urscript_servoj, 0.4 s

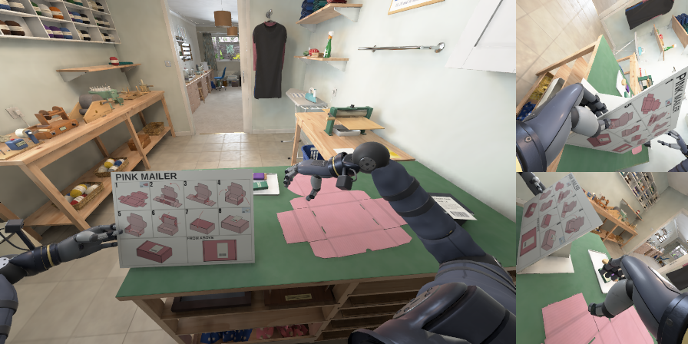R joints 4 62 21 127 79 -75 0, 453 -331 194, 21 12 -97, 85 46 24, 64, tips 15 7 124, 21 86 125, 4 87 125, -12 87 122, -27 89 109. L joints 35 28 -8 64 101 -80 37, 610 205 105, -24 -97 4, -85 24 47, 3, tips 15 -33 124, 21 -52 125, 4 -51 124, -12 -51 122, -28 -53 109. Torso joints 679. Base. Head -25 35. Camera 130 -37 557, 74 -35 -57, -42 -91 0
servoj([0.0635, 1.0754, 0.3695, 2.2130, 1.3742, -1.3073, 0.0061]) # right
rq_move(86) # right
set_thumb([0.015, 0.007, 0.124]) # right
set_index([0.021, 0.086, 0.125]) # right
set_middle([0.004, 0.087, 0.125]) # right
set_ring([-0.012, 0.087, 0.122]) # right
set_little([-0.027, 0.089, 0.109]) # right
servoj([0.6193, 0.4964, -0.1406, 1.1171, 1.7704, -1.3887, 0.6434]) # left
rq_move(247) # left
set_thumb([0.015, -0.033, 0.124]) # left
set_index([0.021, -0.052, 0.125]) # left
set_middle([0.004, -0.051, 0.124]) # left
set_ring([-0.012, -0.051, 0.122]) # left
set_little([-0.028, -0.053, 0.109]) # left
set_torso([0.679])
set_base([0.000, 0.000, 0.0000])
set_head([-0.4382, 0.6114])

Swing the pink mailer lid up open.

servoj([0.0619, 1.0745, 0.3719, 2.2126, 1.3750, -1.3078, 0.0046]) # right
rq_move(85) # right
set_middle([0.004, 0.086, 0.125]) # right
set_little([-0.027, 0.089, 0.110]) # right
servoj([0.6068, 0.4895, -0.1438, 1.1469, 1.7627, -1.3729, 0.6610]) # left
rq_move(255) # left
set_thumb([0.016, -0.048, 0.119]) # left
set_index([0.020, -0.045, 0.122]) # left
set_middle([0.004, -0.048, 0.123]) # left
set_ring([-0.012, -0.047, 0.122]) # left
set_little([-0.028, -0.049, 0.109]) # left
